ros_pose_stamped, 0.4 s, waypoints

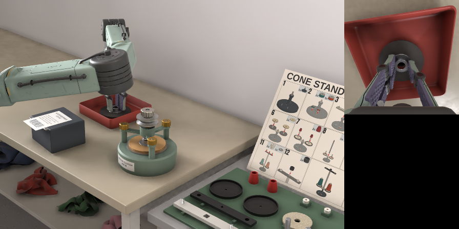R 679 -18 832, 0 0 -100, -98 19 0, 26. Base. Camera -433 -1293 1571, 67 62 -42, 69 -73 2
pose: {position: {x: 0.6790, y: -0.0178, z: 0.8318}, orientation: {x: 0.636, y: -0.771, z: 0.000, w: 0.000}}
gripper: {position: 0.0256}
base: {forward: 0.0000, left: 0.0000, turn_left: 0.000}

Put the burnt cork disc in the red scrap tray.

pose: {position: {x: 0.6789, y: -0.0178, z: 0.8321}, orientation: {x: 0.636, y: -0.772, z: 0.000, w: 0.001}}
gripper: {position: 0.0408}
base: {forward: -0.0001, left: 0.0000, turn_left: 0.000}
